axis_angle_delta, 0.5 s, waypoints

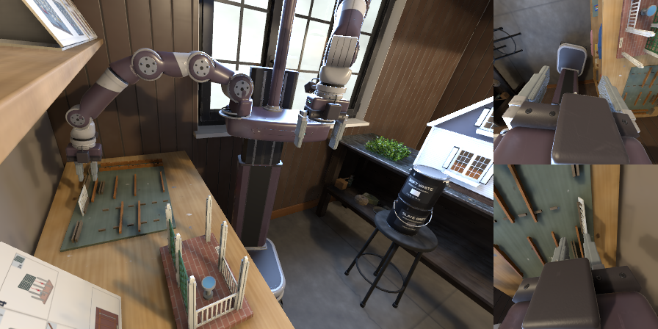R 191 -719 978, 3 -9 -100, 28 -96 9, 30. L 414 0 1243, 0 0 -100, 0 -100 0, 94. Base. Camera 947 -291 1448, -87 17 -46, 14 98 11

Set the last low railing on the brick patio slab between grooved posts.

right position: 0.7 -2.0 -1.6; rotation: -0.84 -0.25 -0.48 1.1
left position: 0.0 0.1 0.0
base: 0.0 0.0 0.0
